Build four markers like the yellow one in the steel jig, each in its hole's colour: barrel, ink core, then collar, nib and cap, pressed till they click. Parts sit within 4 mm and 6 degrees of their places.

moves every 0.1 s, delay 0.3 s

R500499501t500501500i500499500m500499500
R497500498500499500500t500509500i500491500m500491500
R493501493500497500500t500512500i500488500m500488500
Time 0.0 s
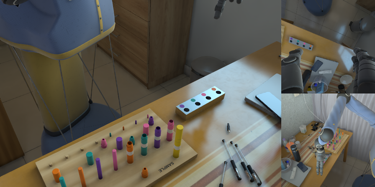C540 R580598496500600500557500582152t500408677i515590678m485590678e494489429

R488502486500494500500t500511499i500489499m500489499
R483504478500492500500t500508499i500490499m500490499
R477505469501489500500t500506500i500489500m500489500e480499469
R473507463501487500500t500506500i500488500m500488500e474498464
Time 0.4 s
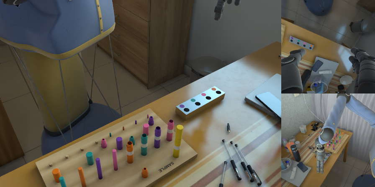C540 R578599494499600500554500584138t500419677i515579679m485579679e493489427

R471508460501486500500t500506500i500488500m500488500e472499463
R470508460500485500500t500507500i500488500m500488500
R470508459500485500500t500508500i500488500m500488500
R471508461500485501500t500509500i500488500m500488500
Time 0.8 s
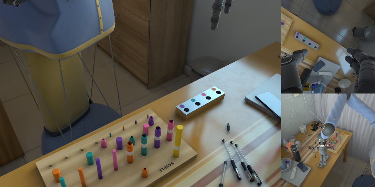C540 R568602480500600501539499592116t500427677i515566678m485566678e485488414

R471508460500486501500t500509500i500488500m500488500e469502470
R471508460500486501500t500509500i500488500m500488500e467501472
R470508460500486500500t500509500i500488500m500488500e466502472
R470508460501485500500t500510500i500488500m500488500e465504472
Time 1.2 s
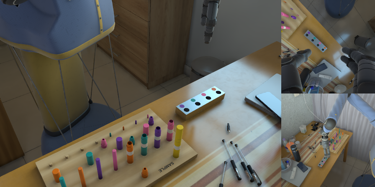C540 R556605462500600502517498598091t500437677i515551678m485551678e471489399

R471508460501485500500t500511500i500488500m500488500e465505474
R471508460500486501500t500512500i500488500m500488500
R471507461500486501500t500512500i500488500m500488500
R471507460500485500500t500512500i500495500m500495500e465506478
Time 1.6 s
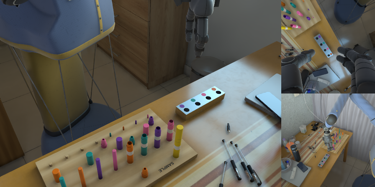C540 R543609443500600503495496600065t500449677i515536678m485536678e455489386

R470508460500485500500t500512500i500495500m500495500e464505480
R470508460500486500500t500513500e465507482
R471508460500486500500t500504499i500496499m500496499e465509483
R471507460500485500500t500514495i500488496m500488496e465509484
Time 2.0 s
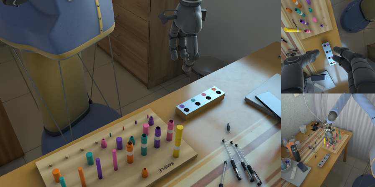C540 R531613425499600504474496596039t500464677i515525678m485525678e439491376

R473507464500486501500t500504499i500498499m500498499e469510485
R477506469499489501500t500512497i500493498m500493498e474520481
R483504476499491500500t500497502i500506502m500506502e479523482
R488503483499494500500t500496502
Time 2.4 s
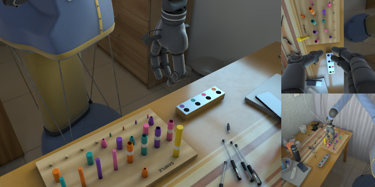C540 R518617407498600505453494588017t500478674i515517676m485517676e423494368

R493501492499497500500
hold
hold
R500498501500500501500
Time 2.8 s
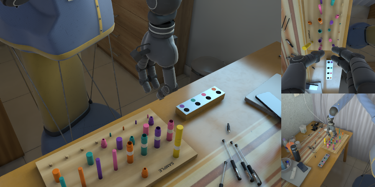C540 R511619397498600505443495582021t500477676i515521677m485521677e413501362

hold
hold
hold
R501499501 B499501499
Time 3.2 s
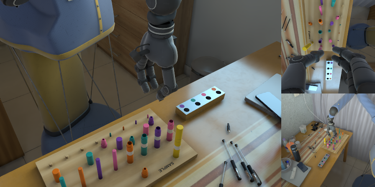C540 R511619397497600505443494582024t500476676i515522678m485522678e413501362

R503499501500499500500 B498502498
R504498501 B498502497
R504498501 B497503496
R505499499500499499500 B496504495
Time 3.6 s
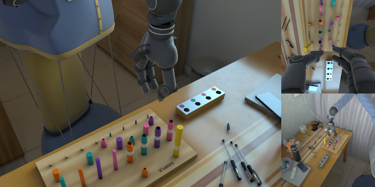C540 R511620397497600505443494582024t500476676i515522678m485522678e413501362

R507499499 B496504495
R508498499499499500500 B495505494
R510499498499498500500 B494506492
R510498499500498500500 B493506491
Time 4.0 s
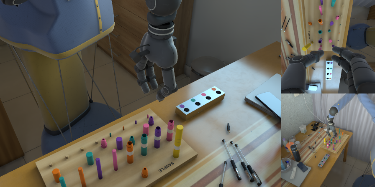C540 R511620397497600505443494582024t500476676i515522678m485522678e412501364

R510498498500498500500 B493507491
R511499497500498500500 B492508490
R513499498500498500500 B492508489
R514498498499498500500e513498503 B491508489
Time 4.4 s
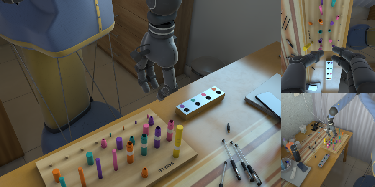C540 R511619397497600505443494582024t500476676i515522678m485522678e411501368

R515498496499498500500e514498503 B490509488
R516498497500497499500e514500503 B490510487
R516498497500497499500 B490510486
R517499496499497500500 B489510486
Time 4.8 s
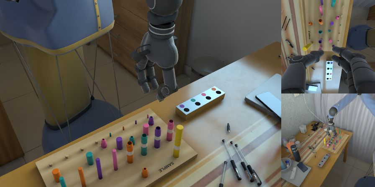C540 R511619397496600505443494582024t500476676i515522678m485522678e410501374

R517499496499497500500 B489511486
R518499496500497500500 B489512485
R518499496500497500500 B488512485
R519499496500497499500 B488511485
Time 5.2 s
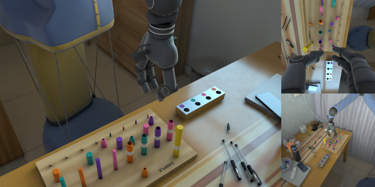C540 R511619397497600504442494582024t500476676i515522678m485522678e408500382

R518498496499497499500 B488511484
R519498495499497500500 B488512484
R520498495500497500500e521500505 B487513484
R520499496500497500500 B487512484
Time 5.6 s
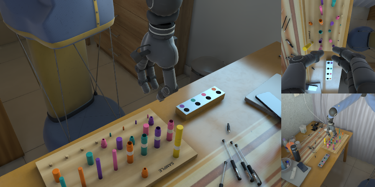C540 R511619397497600505443494582024t500476676i515522678m485522678e408500390

R519498496499497499500 B488512484
R518499495499497499500 B488512484
R519499495500497500500 B487512484
R519499496500497500500 B487512484
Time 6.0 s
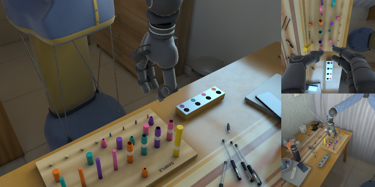C540 R511619397497600505443494582024t500476676i515522678m485522678e408500400

R519498497499497500500 B488512484
R518498496499497500500 B489512485
R518498496499497500500 B489511486
R518499495500497499500 B489511486
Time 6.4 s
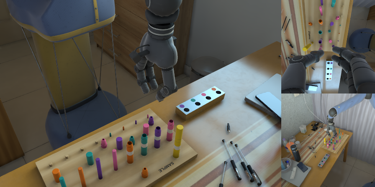C540 R511619397497600505443494582024t500476676i515522678m485522678e408501409

R517498496500497499500 B489511486
R516498497499497500500e520502505 B489510486
R516498498499497500500e520501506 B490510487
R515499497 B490509488
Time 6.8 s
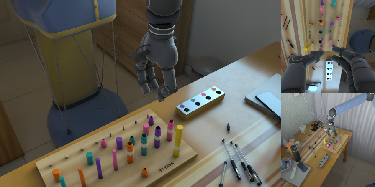C540 R511620397497600505443494582024t500476676i515522678m485522678e409501418

R514500497500498500500 B491509488
R513499497500498500500 B491508489
R512498497499498500500 B492508489
R512498498499498500500 B493507490
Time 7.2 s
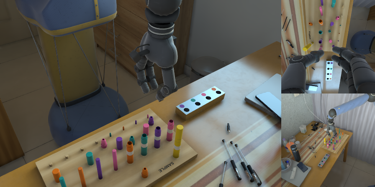C540 R511620397497600505443494582024t500476676i515522678m485522678e410501426

R511498498500498500500 B493507491
R510499499500498500500 B494506493
R508498499 B495505493
R507498499499499499500 B495504494
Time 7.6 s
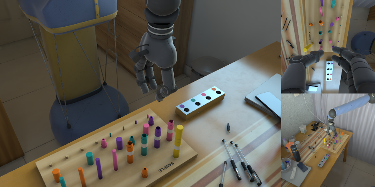C540 R511619397497600505443494582024t500476676i515522678m485522678e412502433

R505499499500499499500 B496504495
R505499500500499500500 B497503496
R505499500 B497503497
R503499501 B498502498
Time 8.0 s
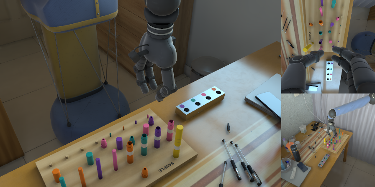C540 R510619397497600504443495582024t500476676i515522678m485522678e413503437

R502498502
hold
hold
hold
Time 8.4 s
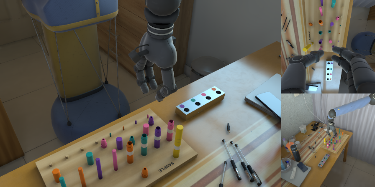C540 R511619397497600505443495582024t500476676i515522678m485522678e414504439

R500498502
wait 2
R497499497
R493499491
R487498484
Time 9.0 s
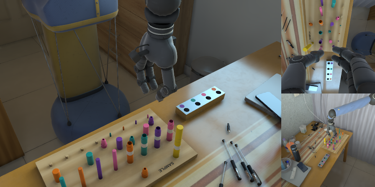C540 R511619397497600505443495582024t500476676i515522678m485522678e414504439

R483498477
R478498470
R476499467e492515489
R477499469e493516489
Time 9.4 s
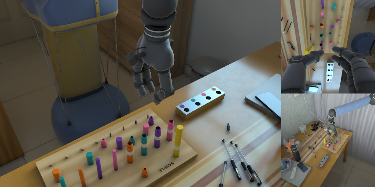C540 R508619393497600505443494582024t500476676i515522678m485522678e412504438

R480499474e498511493
R485498482499500501500e501507497
R491498489
R496498496
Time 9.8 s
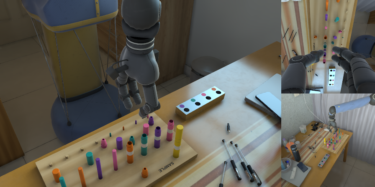C540 R498620379497600505443494582024t500476676i515522678m485522678e408508435

hold
hold
hold
hold
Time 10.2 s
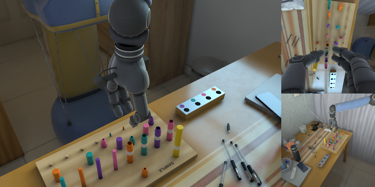C540 R494619373497600505443494582024t500476676i515522678m485522678e407509434

hold
R501497503
hold
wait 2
R501495502
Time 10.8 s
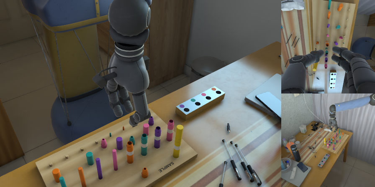C540 R494619373497600504443495582024t500476676i515522678m485522678e407508434

hold
R501509502
R501527502
R502539501
R502539501
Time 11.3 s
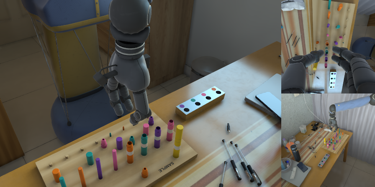C540 R494618373497600504443495582024t500476676i515522678m485522678e407508434

R501531502e502525489
R501521503e500525489
R500511502e500519492
R500505502
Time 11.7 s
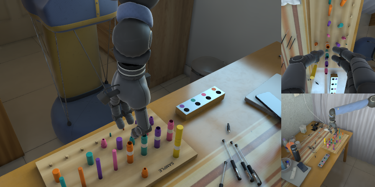C540 R494633373496600505443494582024t500476676i515522678m485522678e407516430

R500500502
R500500502
hold
hold
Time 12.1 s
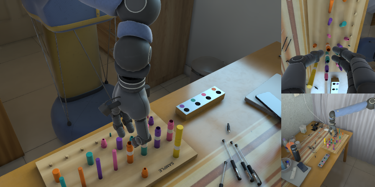C540 R495640373497600504443494582024t500476676i515522678m485522678e406522427

hold
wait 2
R500505501
R500512500
R500517500
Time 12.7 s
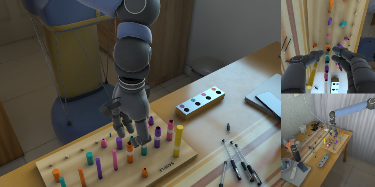C540 R495640374497600504443494582024t500476676i515522678m485522678e406522427

R500518500
R500516501
R500511501t500503500i500497500m500497500
R500506502t500504500i500496500m500496500
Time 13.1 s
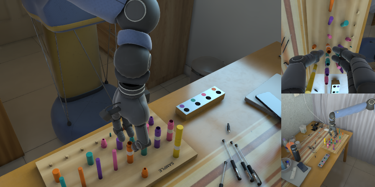C540 R494645373496600505443494582024t500476676i515522678m485522678e407525426

R500502502t500504500i500496500m500496500
R500500501t500504500i500496500m500496500
R500499501t500504500i500496500m500496500
Rt500504500i500496500m500496500
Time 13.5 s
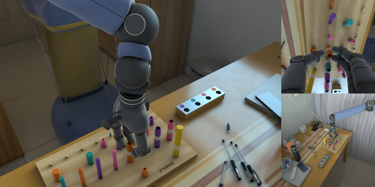C540 R494651373497600504443494582019t500478676i515520678m485520678e407529425

Rt500504500i500496500m500496500
Rt500511496i500492497m500492497
Rt500522488i500483492m500483492
Rt500526485i500479490m500480490
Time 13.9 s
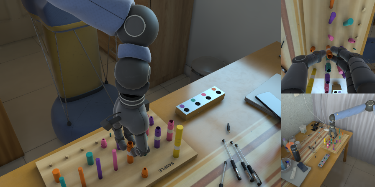C540 R494651373497600504443494582010t500483676i515515678m485515678e407529425

Rt500522488i500482492m500482492
Rt500523488i500480491m500481491
Rm500480491
Rt500524488i500479491
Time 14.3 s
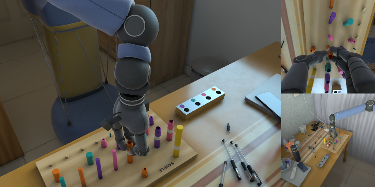C540 R494651373497600504443494582004t500487675i515513677m485513677e407529425

hold
R500495501
R500489501
R500477502t500523488i500481491m500481491
R501465503t500522489m500482492
R504454505
R507449508
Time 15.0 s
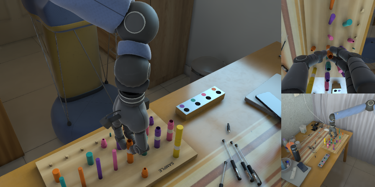C540 R494648373497600504443494582004t500487675i515513677m485513677e407528425

R514449514500500499500e508475513
R520454521t500521490i500482492
R528464529499500498500
R534477535499500498500
